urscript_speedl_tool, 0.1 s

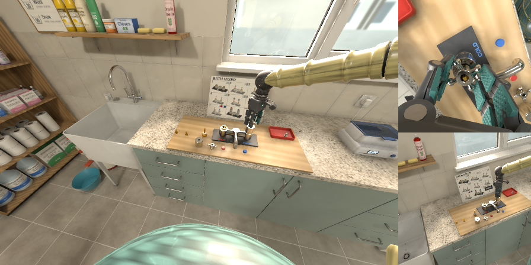R 300 455 603, 0 100 -1, -84 0 -54, 46. Base. Camera 611, 0 66 75, 100 0 0

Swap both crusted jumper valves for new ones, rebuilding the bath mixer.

speedl(in_tool([0.014, 0.007, -0.134, 0.00, 0.00, 0.00]), a=5)
rq_move(172)
set_base([0.000, 0.000, 0.00])
